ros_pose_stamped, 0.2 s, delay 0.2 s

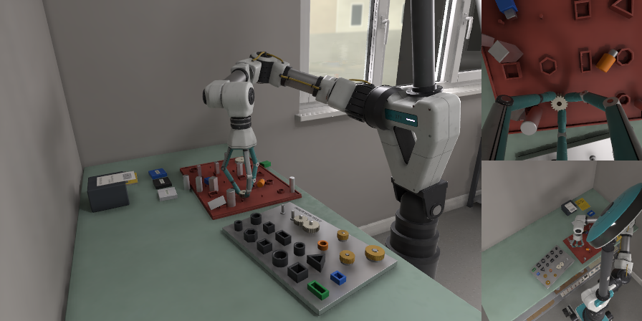R 535 -154 872, 0 0 -100, -84 54 0, 21, tips 0 -18 199, 11 6 199, -17 11 199. Base. Camera 806 703 1301, -28 -90 -34, -95 31 -5
pose: {position: {x: 0.5351, y: -0.1544, z: 0.8716}, orientation: {x: 0.480, y: -0.877, z: -0.002, w: 0.001}}
gripper: {position: 0.0212}
thumb: {thumb_x: 0.0000, thumb_y: -0.0183, thumb_z: 0.1991}
index: {index_x: 0.0107, index_y: 0.0063, index_z: 0.1989}
middle: {middle_x: -0.0173, middle_y: 0.0105, middle_z: 0.1990}
base: {forward: 0.0000, left: 0.0000, turn_left: 0.000}

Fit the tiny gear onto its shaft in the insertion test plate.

pose: {position: {x: 0.5018, y: -0.0744, z: 0.9115}, orientation: {x: 0.320, y: -0.947, z: -0.001, w: 0.001}}
gripper: {position: 0.0059}
thumb: {thumb_x: 0.0000, thumb_y: -0.0128, thumb_z: 0.1977}
index: {index_x: 0.0052, index_y: 0.0027, index_z: 0.1971}
middle: {middle_x: -0.0111, middle_y: 0.0058, middle_z: 0.1972}
base: {forward: 0.0000, left: 0.0001, turn_left: 0.000}
